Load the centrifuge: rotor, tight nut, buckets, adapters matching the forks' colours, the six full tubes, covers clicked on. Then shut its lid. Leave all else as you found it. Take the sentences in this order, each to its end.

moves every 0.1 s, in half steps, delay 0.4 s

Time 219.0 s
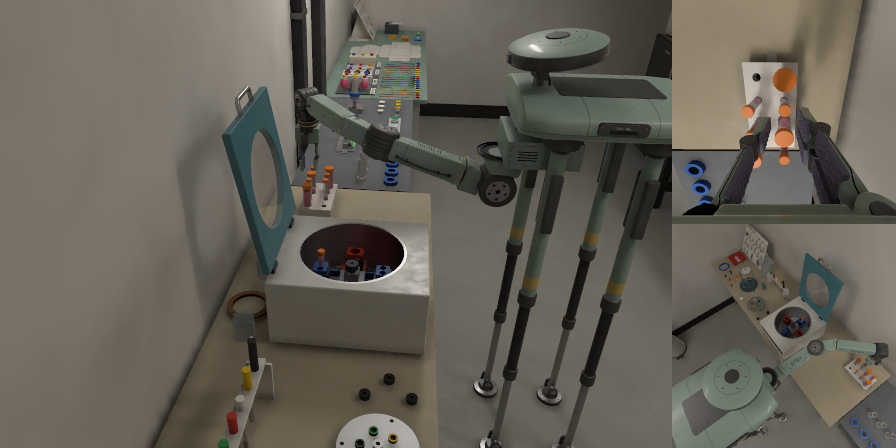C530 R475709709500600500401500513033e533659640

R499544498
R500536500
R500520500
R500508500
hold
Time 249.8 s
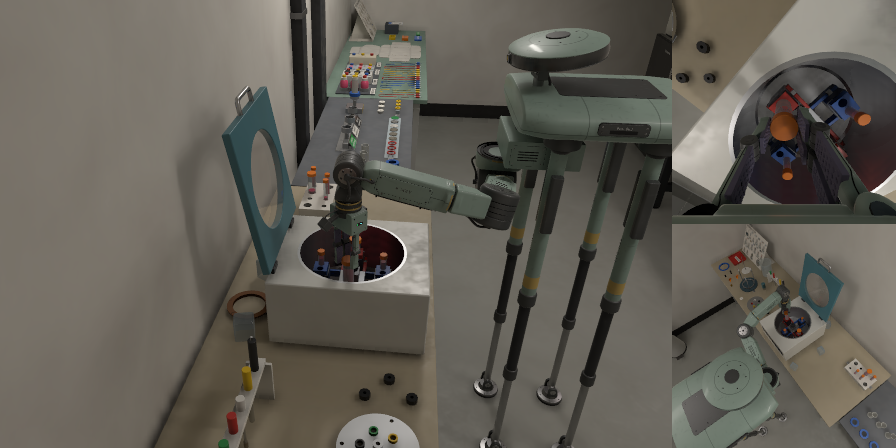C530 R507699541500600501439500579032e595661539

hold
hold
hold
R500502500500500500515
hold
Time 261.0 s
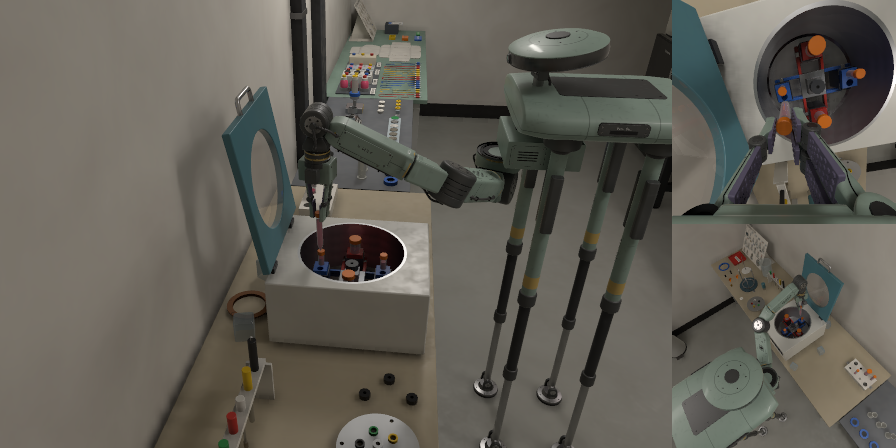C530 R488673562500600500594500466018e570651555

R498520501e510498494
R500540500499500503500e520500486
R502556499e523512480
R503560501502500503500
R501560502
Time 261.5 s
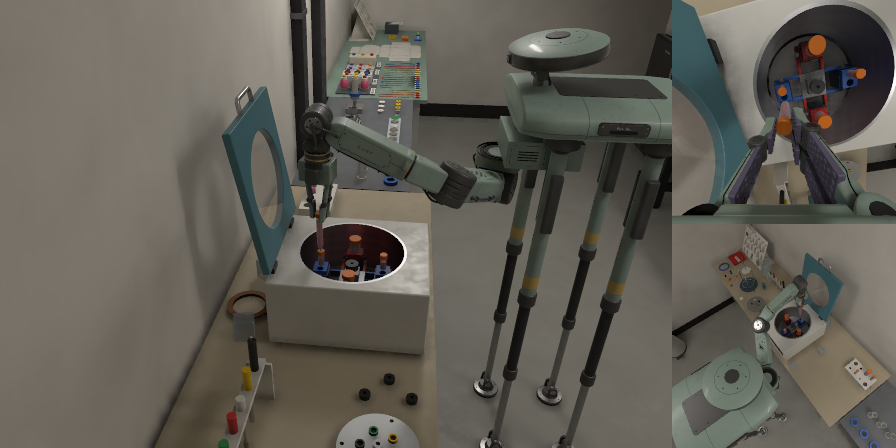C530 R488675562500600500594500466018e571651554

R500562500
R500564500
R500566500
R500558500
R500550500
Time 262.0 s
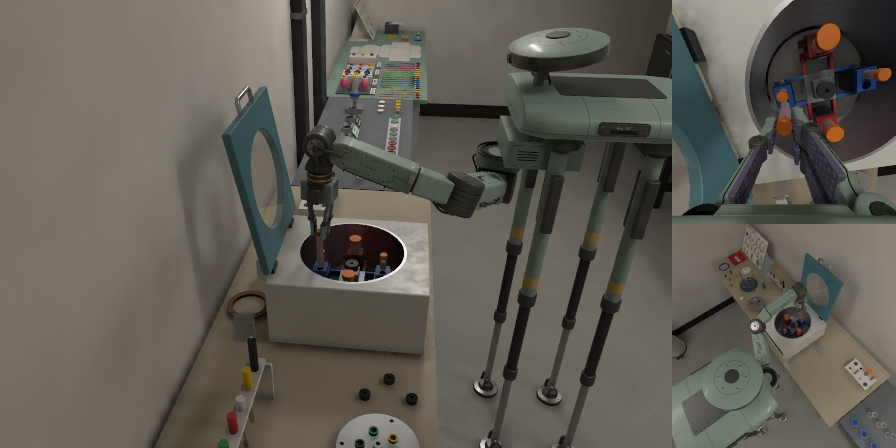C530 R489690562498600500594502466018e575656549

R500540500
R500526500
R500514500
R500504500498500501500
hold
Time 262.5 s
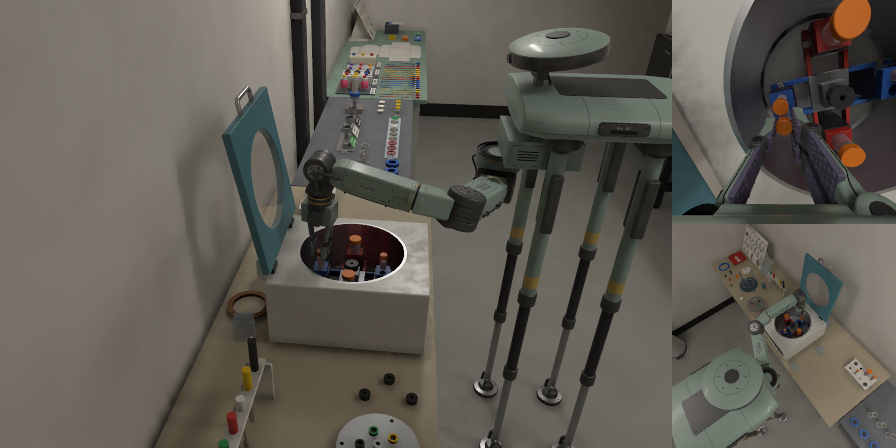C530 R488705562498600501594502466018e577664546

hold
hold
R500502500500500500515
hold
hold
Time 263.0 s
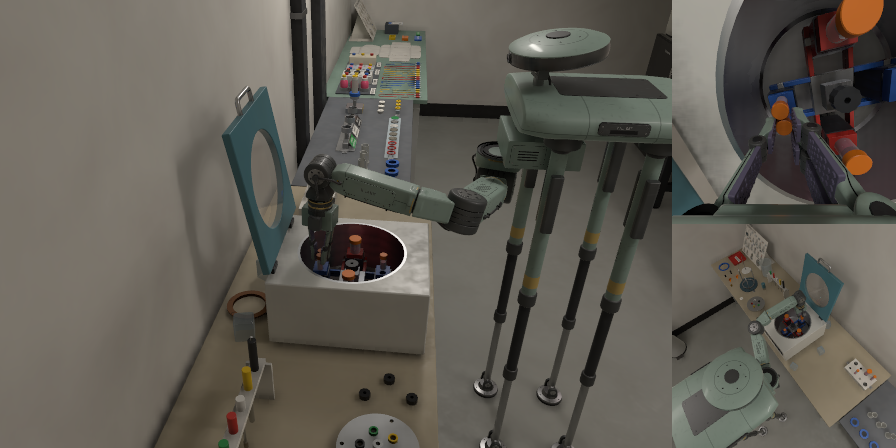C530 R489706562497600500594502466018e577664545

hold
hold
hold
hold
hold
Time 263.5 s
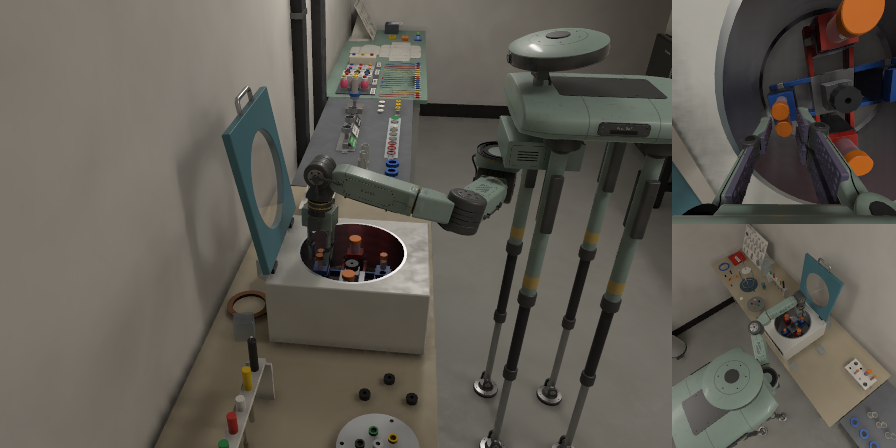C530 R489707562497600500594502466033e577665545

R502482499
R509462499
R530446496
R551442493501500497500
R567448491
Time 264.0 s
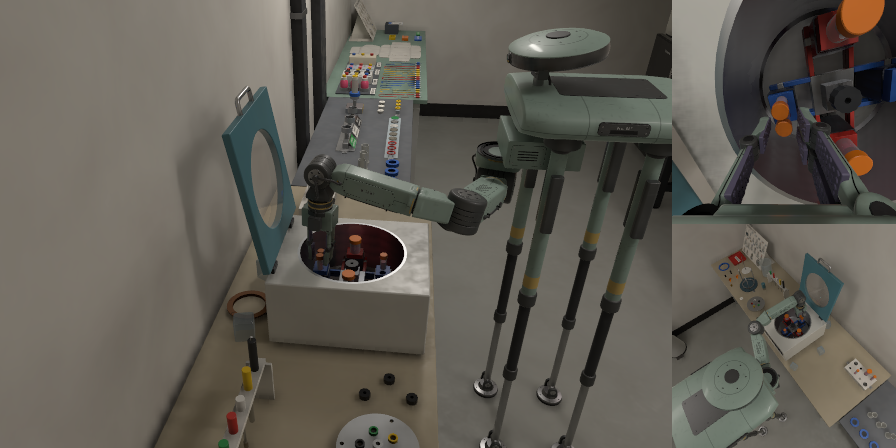C530 R489706562497600500594502466033e577664545

R572458492501500497500
R566470493500500496500
R548478495
R526488496
R509496499
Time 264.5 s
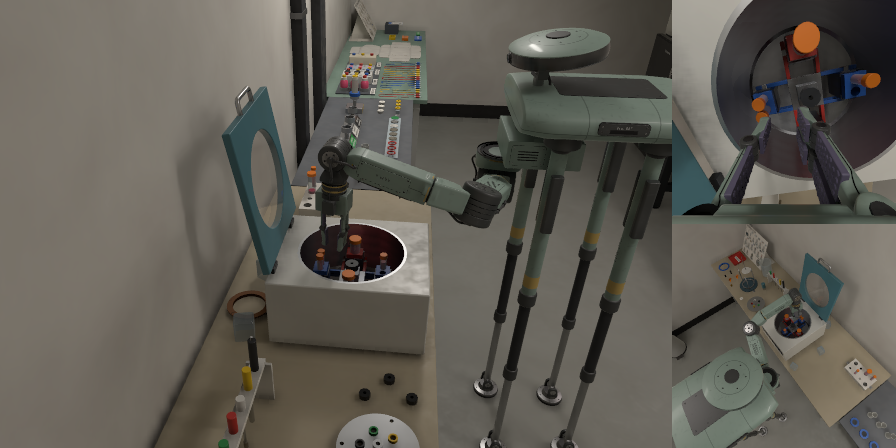C530 R502692560498600500594502466033e588658543

hold
hold
B501500500
B509500500
B523500500
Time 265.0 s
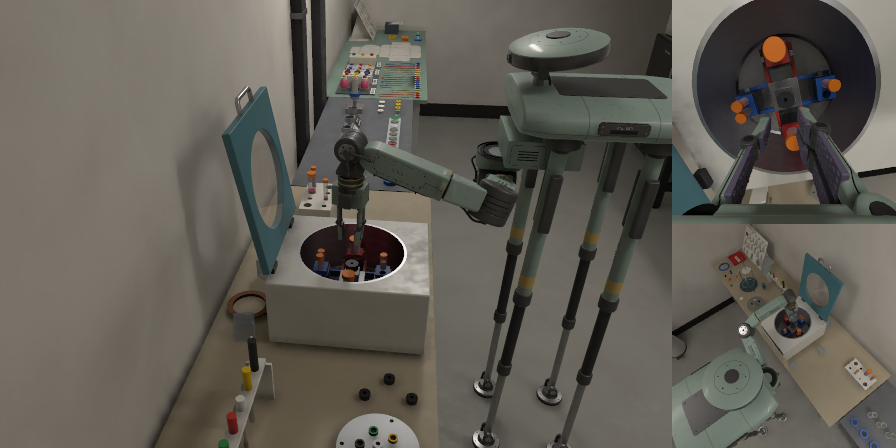C530 R508689559500600500594500466033e593656541

B535499500
B534499500
B522500500
hold
hold
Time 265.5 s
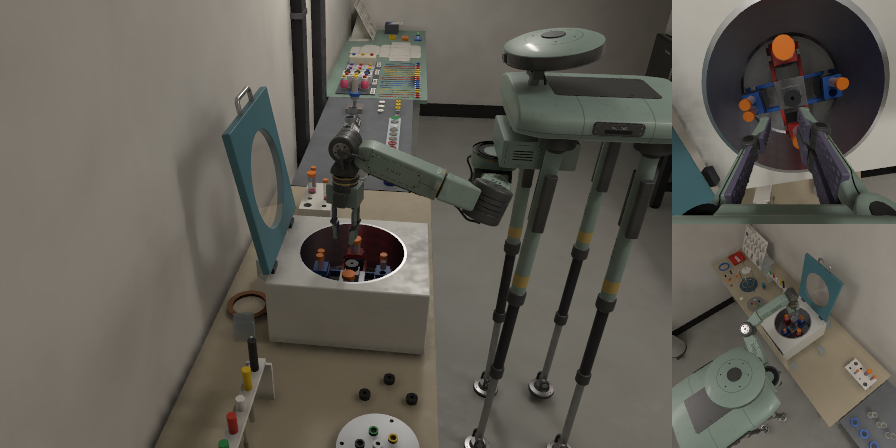C530 R501689560500600500594500466033e585656542

hold
hold
hold
hold
R498502524
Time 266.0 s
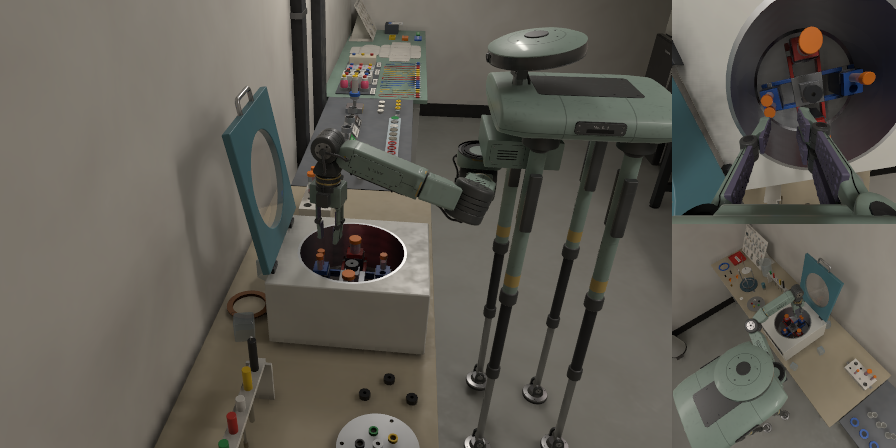C530 R495689561500600500594500466033e579656543

R495504550500498500500
R491506580
R488508598500496500500
R488508609500496500500
R488510612500496500500
R488510609502496499500
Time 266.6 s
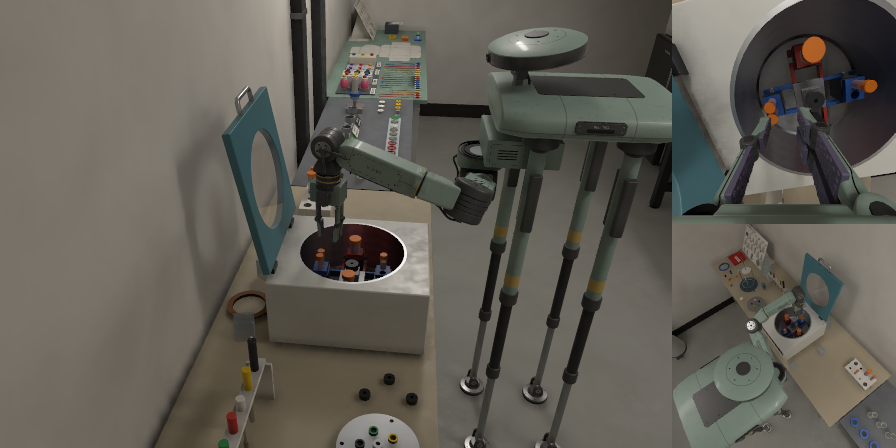C530 R494690568500600500594500467033e577656544

R489510607502496499500
R487508608501496502500
R488508612501496502500
R488508612502496499500
R488510609502496499500
